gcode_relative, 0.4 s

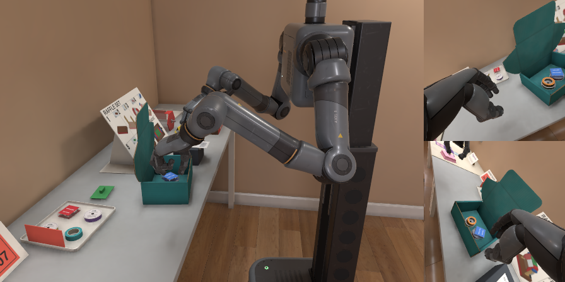R 452 -41 195, 6 2 -100, 84 54 7, 34, tips 17 21 124, 26 71 125, 6 72 124, -13 40 67. L 481 335 212, 4 -23 -97, -99 10 -6, 30, tips 17 -24 124, 26 -70 125, 6 -70 124, -13 -40 67. Base. Camera 328 1170 622, 5 -93 -36, -100 -5 -2

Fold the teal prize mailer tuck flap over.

T1 G91 G1 X57.4 Y38.9 Z80.2 A3.7 B-7.8 C-10.8 S20.6
T1 M100 (thumb) 1.0 12.4 -2.4
T1 M100 (index) -0.4 -8.2 -1.5
T1 M100 (middle) 0.0 -5.4 -1.5
T1 M100 (ring) 0.0 0.5 -2.5
T2 G91 G1 X60.8 Y-36.1 Z7.3 A-18.6 B1.2 C11.1 S29.8
M100 (base) 0.1 0.0 0.0
